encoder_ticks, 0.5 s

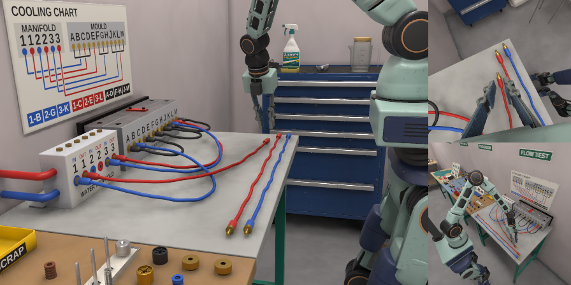R joints -9 41 -37 118 8 25 72, 407 -252 79, -7 -34 -94, -98 17 1, 23. Torso joints 433. Base. Camera 185 1081 398, 28 -92 -28, -96 -28 -3
1942,2515,1622,3386,2142,2329,2872,23,433,0,0,2048

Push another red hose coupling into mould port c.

1984,2588,1674,3373,2169,2262,2861,23,433,0,0,2048
